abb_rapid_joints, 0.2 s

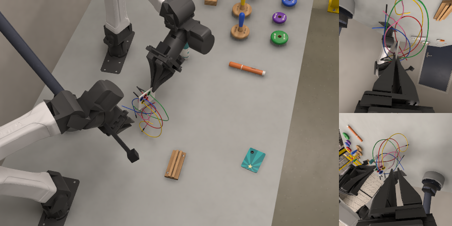R joints 45 -33 122 55 68 -94, 235 -97 189, 13 64 -76, -52 -61 -60, 10. L joints 28 3 102 68 27 -84, 265 41 172, -38 -81 -45, 91 -43 1, 2. Camera 544 -771 1278, -16 55 -82, 97 23 -4
T_ROB_R: MoveAbsJ [44.6,-33.1,122.2,55.4,68.5,-94.4], vmax, fine, tool0;
T_ROB_R: g_MoveTo 10.0;
T_ROB_L: MoveAbsJ [27.9,3.3,102.2,68.4,26.6,-83.8], vmax, fine, tool0;
T_ROB_L: g_MoveTo 2.4;

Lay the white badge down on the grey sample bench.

T_ROB_R: MoveAbsJ [51.3,-31.1,121.2,58.3,81.2,-82.9], vmax, fine, tool0;
T_ROB_L: MoveAbsJ [27.6,1.3,103.5,62.9,31.7,-74.5], vmax, fine, tool0;
T_ROB_L: g_MoveTo 0.0;
